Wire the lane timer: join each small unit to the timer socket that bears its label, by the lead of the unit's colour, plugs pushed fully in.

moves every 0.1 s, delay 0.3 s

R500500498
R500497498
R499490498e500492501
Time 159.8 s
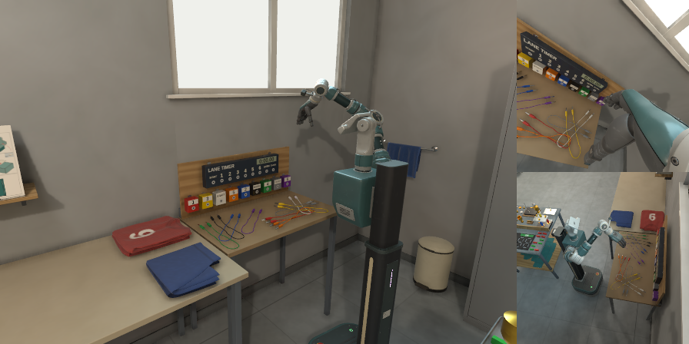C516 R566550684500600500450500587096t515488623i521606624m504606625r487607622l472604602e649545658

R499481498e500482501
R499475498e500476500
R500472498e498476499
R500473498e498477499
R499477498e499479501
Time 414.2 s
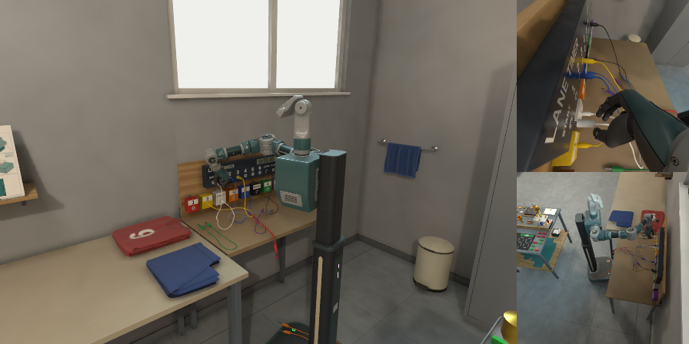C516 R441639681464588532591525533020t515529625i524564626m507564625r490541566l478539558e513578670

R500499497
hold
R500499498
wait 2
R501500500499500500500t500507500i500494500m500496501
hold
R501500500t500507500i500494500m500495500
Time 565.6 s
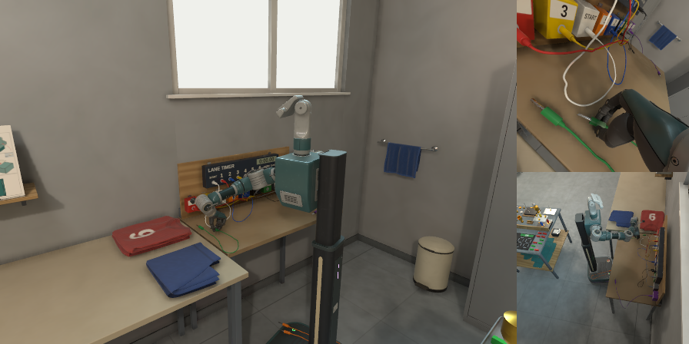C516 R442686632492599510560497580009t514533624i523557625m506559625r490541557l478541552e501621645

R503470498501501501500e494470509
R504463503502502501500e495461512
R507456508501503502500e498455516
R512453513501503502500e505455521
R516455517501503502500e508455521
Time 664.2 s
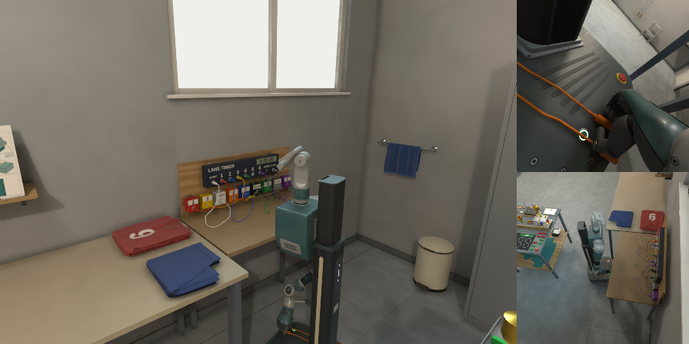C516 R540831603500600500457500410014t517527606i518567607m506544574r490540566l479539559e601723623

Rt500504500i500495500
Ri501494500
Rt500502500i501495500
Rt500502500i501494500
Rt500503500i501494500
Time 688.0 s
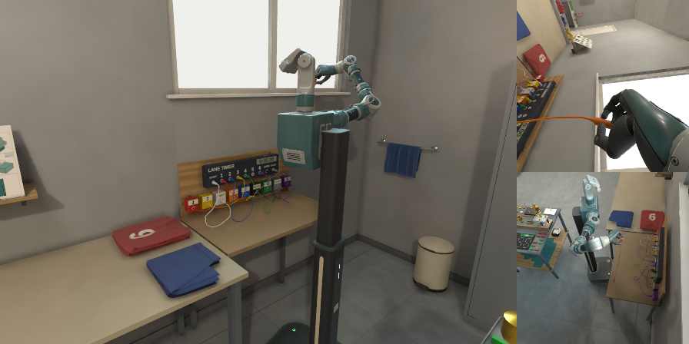C516 R581495716440564548422467447003t518533607i519558609m506545564r490542557l478542552e641526653

hold
hold
hold
hold
hold
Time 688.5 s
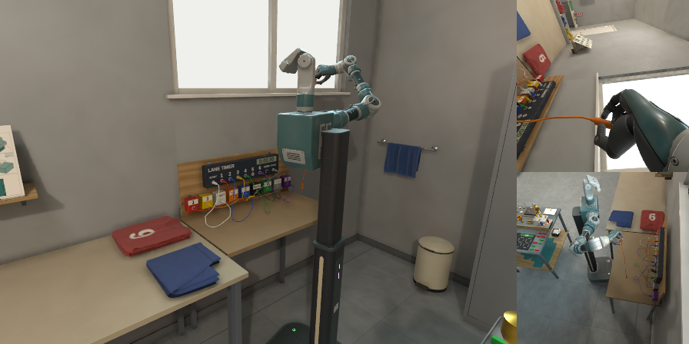C516 R581495716440564548422467447003t518533607i519558609m506545564r490542557l478542552e641526653

hold
hold
hold
hold
hold
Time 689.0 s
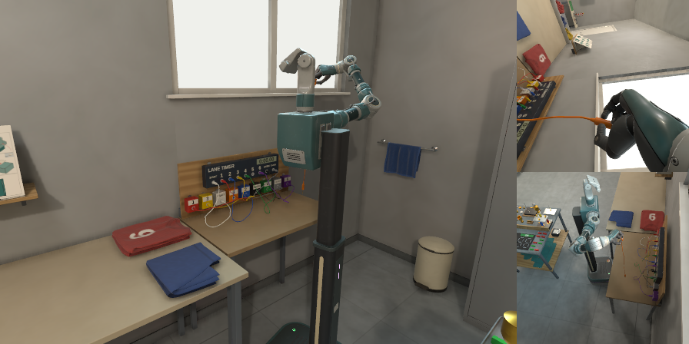C516 R581495716440564548422467447003t518533607i519558609m506545564r490542557l478542552e641526653

hold
hold
hold
hold
hold
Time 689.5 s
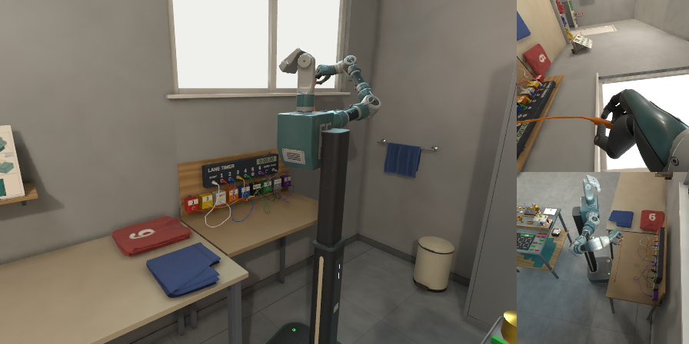C516 R581495716440564548422467447003t518533607i519558609m506545564r490542557l478542552e641526653

hold
hold
hold
hold
hold
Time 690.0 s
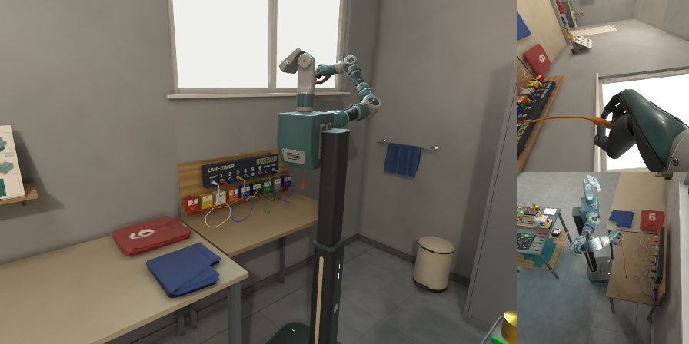C516 R581495716440564548422467447003t518533607i519558609m506545564r490542557l478542552e641526653

hold
hold
hold
hold
hold
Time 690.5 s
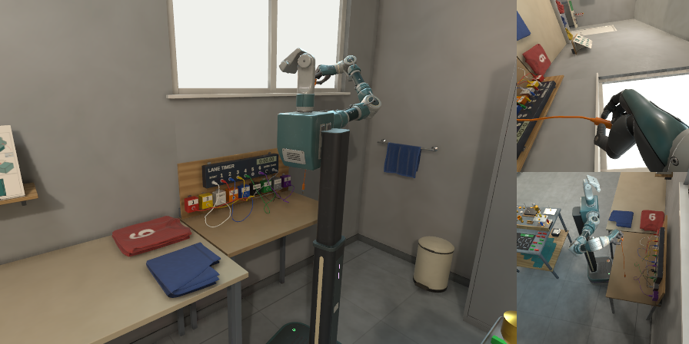C516 R581495716440564548422467447003t518533607i519558609m506545564r490542557l478542552e641526653

hold
hold
hold
hold
hold
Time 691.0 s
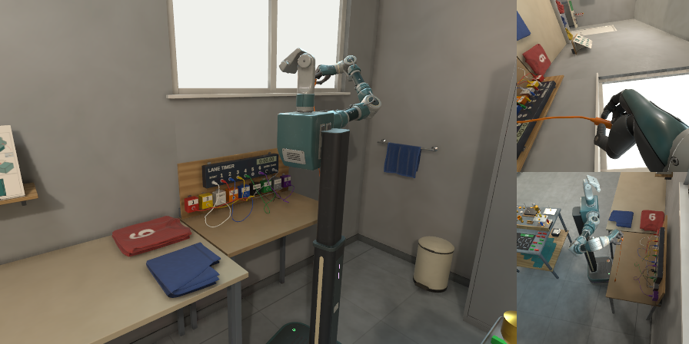C516 R581495716440564548422467447003t518533607i519558609m506545564r490542557l478542552e641526653

hold
hold
hold
hold
hold
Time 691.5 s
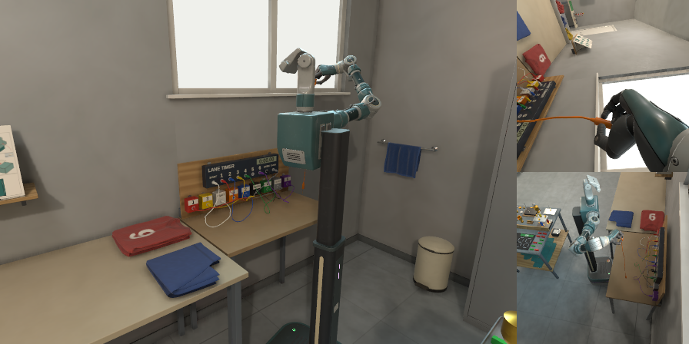C516 R581495716440564548422467447003t518533607i519558609m506545564r490542557l478542552e641526653

Rt501503499i501494496
hold
hold
hold
hold
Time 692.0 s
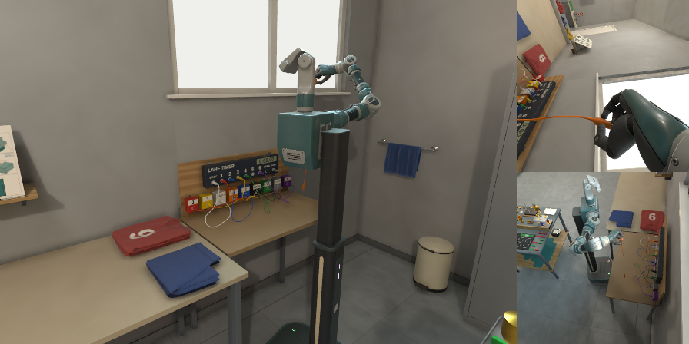C516 R581495716440564548422467447004t518532607i519557608m506545564r490542557l478542552e641526653

hold
hold
hold
hold
Rt499504497
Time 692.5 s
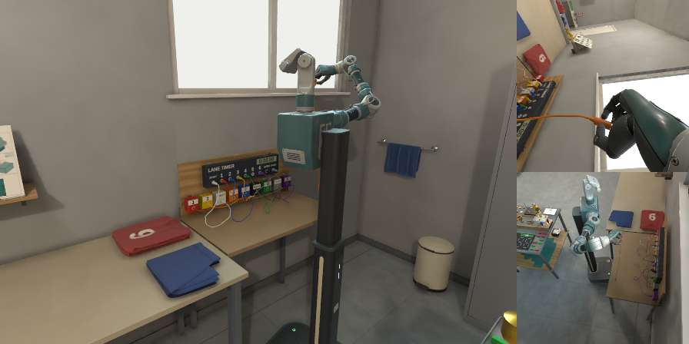C516 R581495716440564548422467447004t519532608i519557608m506545564r490542557l478542552e641526653

hold
hold
hold
hold
hold
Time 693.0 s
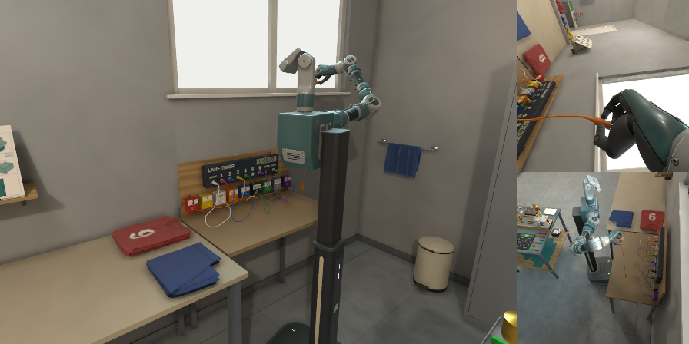C516 R581495716440564548422467447004t518532607i519557608m506545564r490542557l478542552e641526653

hold
hold
hold
hold
hold
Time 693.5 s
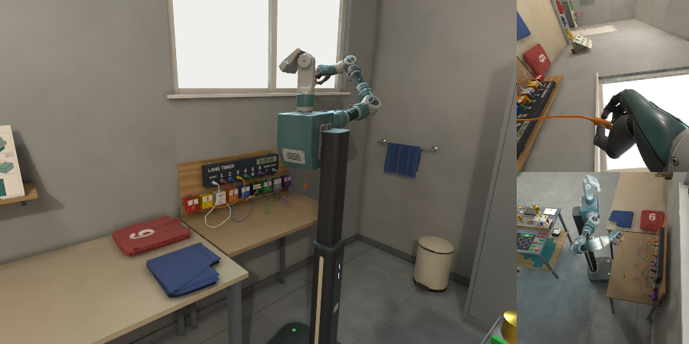C516 R581495716440564548422467447004t518532607i519557608m506545564r490542557l478542552e641526653

hold
hold
hold
hold
hold
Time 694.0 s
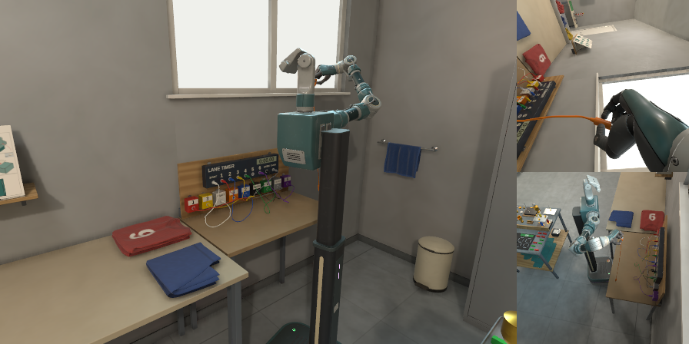C516 R581495716440564548422467447004t518532607i519557608m506545564r490542557l478542552e641526653

hold
hold
Ri501495498
hold
hold
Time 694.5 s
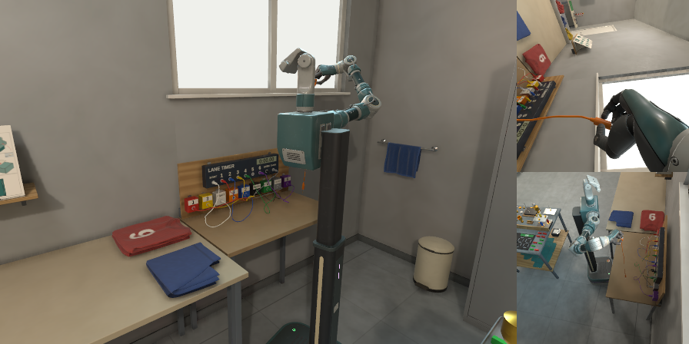C516 R581495716440564548422467447004t518532607i519557608m506545564r490542557l478542552e641526653

hold
hold
hold
hold
hold
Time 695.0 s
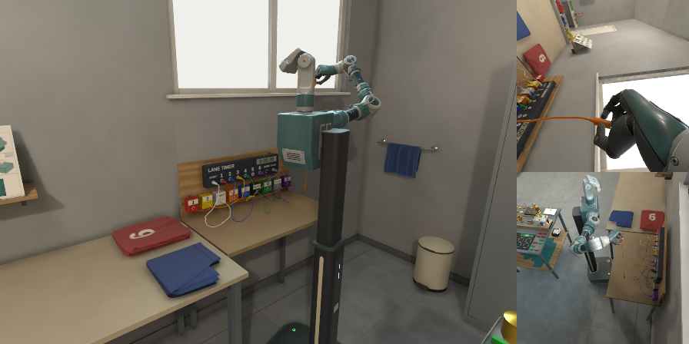C516 R581495716440564548422467447004t518533607i519557609m506545564r490542557l478542552e641526653

hold
hold
hold
hold
hold
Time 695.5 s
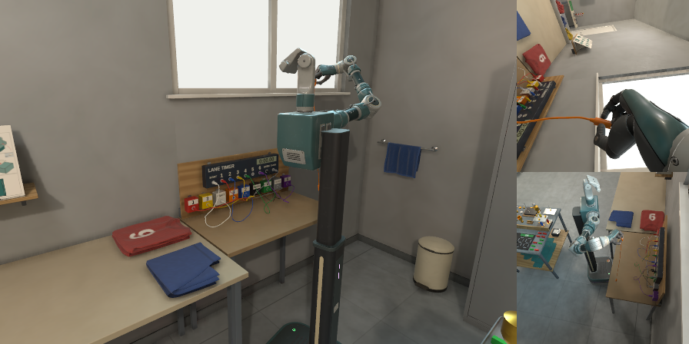C516 R581495716440564548422467447004t518533607i519557609m506545564r490542557l478542552e641526653

hold
hold
hold
hold
hold
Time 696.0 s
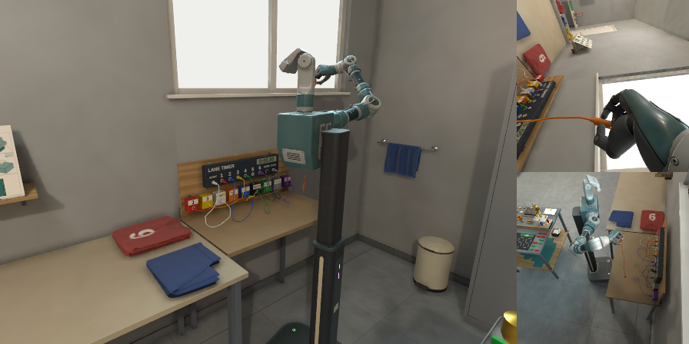C516 R581495716440564548422467447004t518533607i519557609m506545564r490542557l478542552e641526653

hold
hold
hold
hold
R500512499
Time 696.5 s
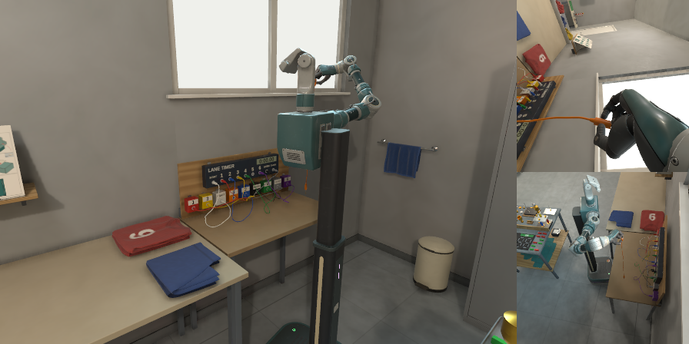C516 R581495716440564548422467447004t518533607i519557609m506545564r490542557l478542552e641526653

R500525499
R500537499
R500542499
R500540498
R499533498
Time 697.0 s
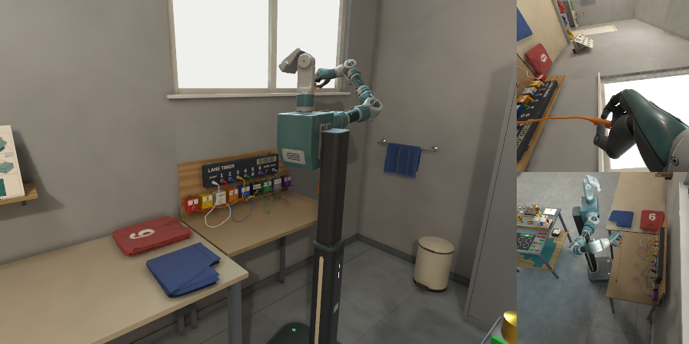C516 R581504717440563548422467447004t518533607i519557609m506545564r490542557l478542552e644532650

R498522498
R498512499
R499507499
R499505499
R499505499
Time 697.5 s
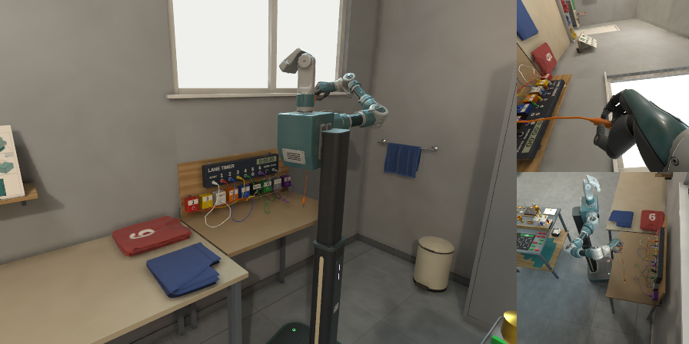C516 R581519716440563548422466447004t518533607i519557609m506545564r490542557l478542552e648537644

R499505499
R499505499e500504501
R498507498e500506501
R495514496498499498500
R492522492497497497500
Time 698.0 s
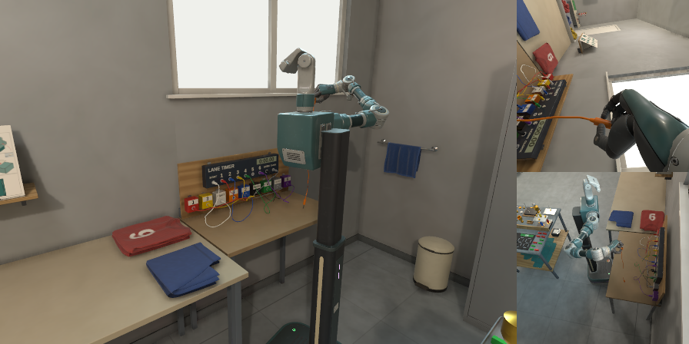C516 R582522717440564548422467447004t518533607i519557609m506545564r490542557l478542552e649538643

R484531485496494495500
R477536479495493493500
R472538476495492492500
R470537475495492492500e500500500
R468535475495492492500e498500505
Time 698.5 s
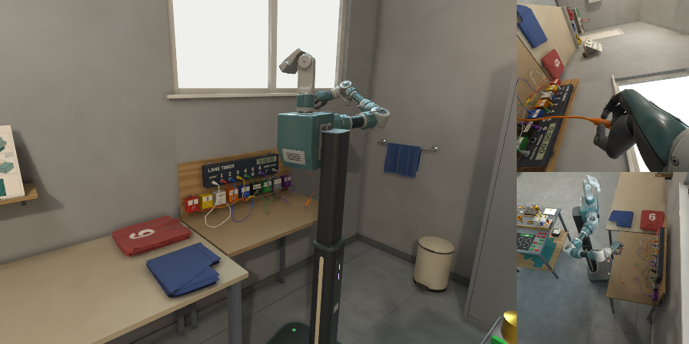C516 R576535711441570541424469443004t518533607i519557609m506545564r490542557l478542552e650540640

R468534475495492491500e497500508
R468534474496492491500
R467535474496491491500
R467535473497491491500
R467534474497491491500
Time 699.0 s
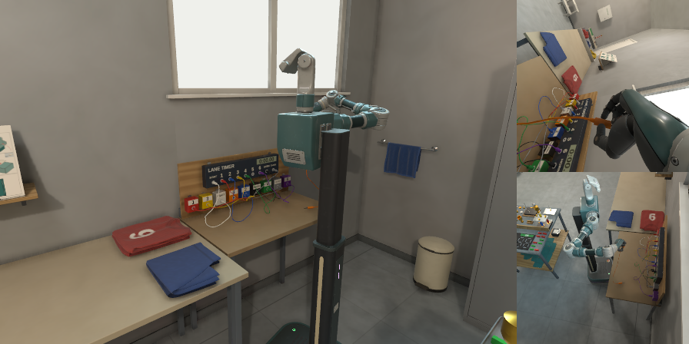C516 R560554698448581527428475435004t518533607i519558609m506545564r490542557l478542552e649539642

R468534474498491491500
R468534474499491491500
R467534473499491490500e482502530
R467534473499491490500e479506533
R467535473500490490500
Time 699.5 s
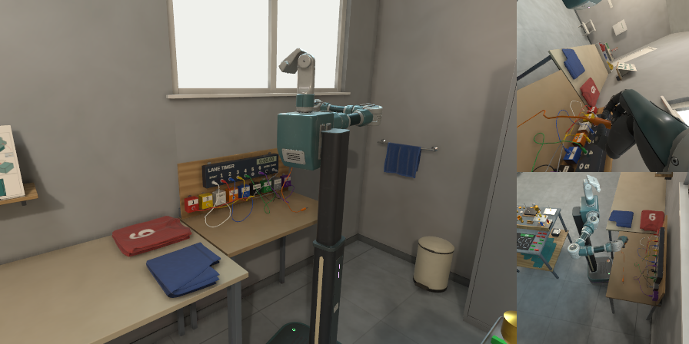C516 R544573684459590515436484425004t518533607i519557609m506545564r490542557l478542552e644536652

R468535474501490490500
R468535473501490490500
R468535473501490491500
R469536473501491492500
R470537474501492493500
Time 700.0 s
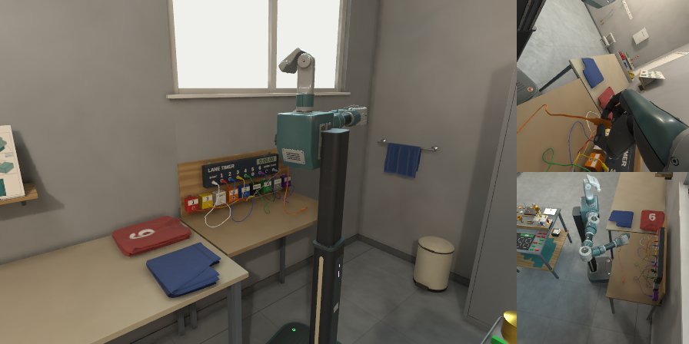C516 R528592670474596509448495415003t518533607i519557609m506545564r490542557l478542552e628540671

R471537474500493495500
R471537475499493497500
R471537475499494497500
R471538475499494497500
R471538474499494497500e455526509
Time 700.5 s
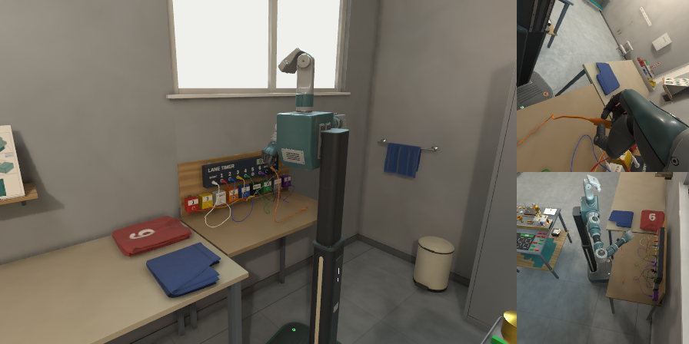C516 R511614656485599506462500407003t518533607i519557609m506545564r490542557l478542552e606553686

R471538475499494497500e456525506
R471538476499494497500e455526502
R472539476499494497500e456527498
R472538476499494498500e456527494
R471539476499495498500e456526491
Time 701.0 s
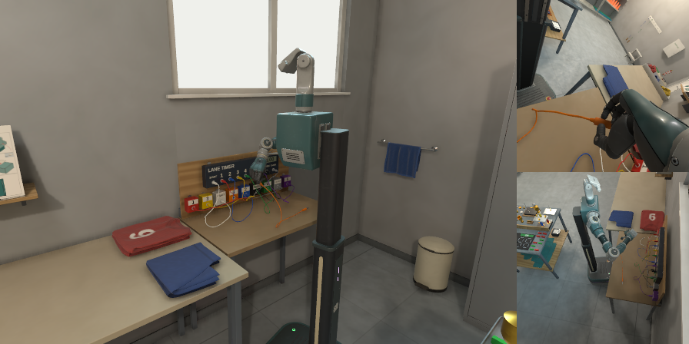C516 R497632645490599503472500404003t518533607i519558609m506545564r490542557l478542552e581567690

R471540477499495497500
R471539478500494497500
R471540479500494497500
R471541481500494497500
R472542484500495498500
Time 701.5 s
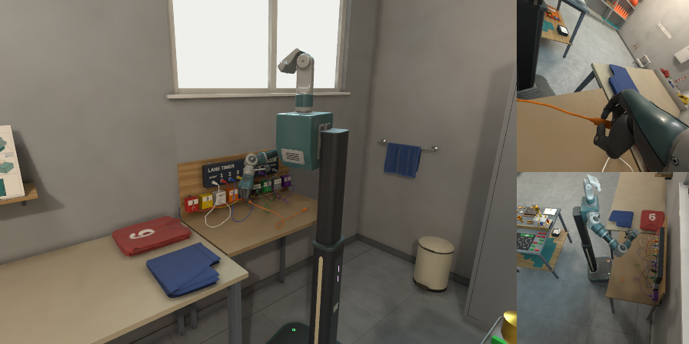C516 R482653633496600500482500402003t518533607i519558609m506545564r490542557l478542552e558581684

R472543486500497499500
R472544488500499500500
R474543490
R480536493
R487528496
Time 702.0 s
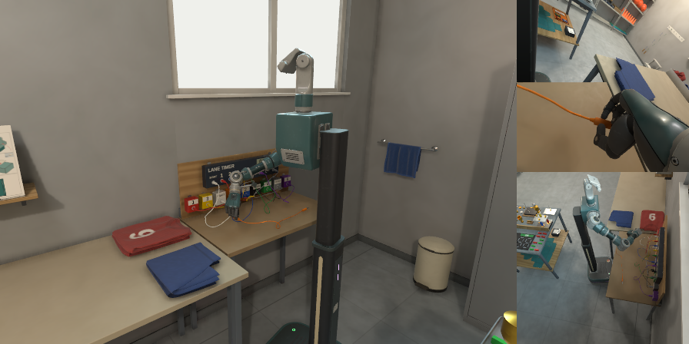C516 R467675626500600499489499401003t518533607i519558609m506545564r490542557l478542552e538594669

R494521498
R498515499
R501508499
hold
hold
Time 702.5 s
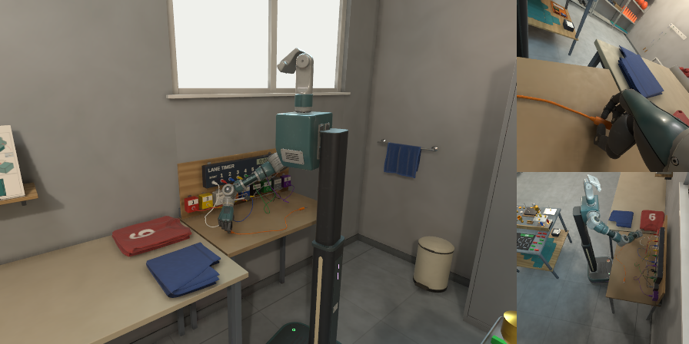C516 R461690624500600500489500401003t518533607i519558609m506545564r490542557l478542552e529601657

hold
hold
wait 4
Rt500502499i500497499
Rt499500500i500499500
Rt500499500i500501500
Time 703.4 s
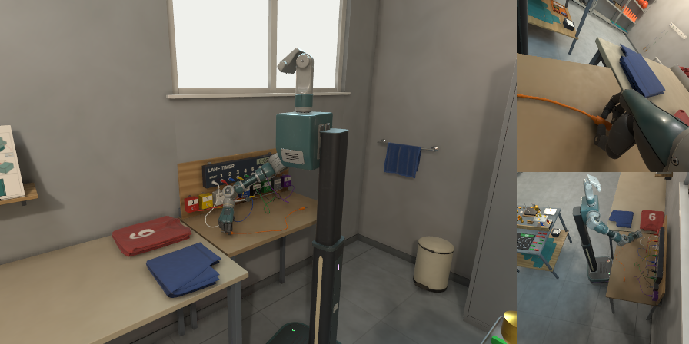C516 R461690624500600500489500401003t518533607i519558609m506545564r490542557l478542552e530601657

Rt500498500i500502500
Rt500497500i500503500
Rt500497500i500504500
Rt500492500i499509499m500499505r500500502l500498503
Ri498509499m500500506r501497504l500499503
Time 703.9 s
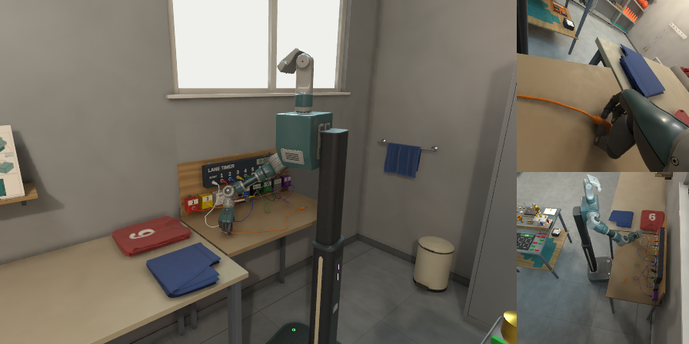C516 R461690624500600500489500401005t517531607i519559609m506545564r490542557l478542552e530601657

Rt500496500m500500506r500498506l501498505
Rm500500506r500500504l501499504
Rr500500504l501499504
R500499499l500500502
R500496499r500500502
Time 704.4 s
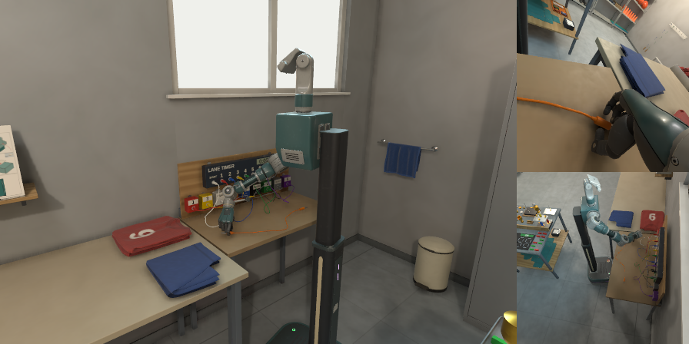C516 R461690624500600500489500401018t517524607i517569608m506544570r490540562l478540556e530601657

R501491499r500500501l500500501
R502481501r500500501
R505470503
R508462506t499500499
R511459508
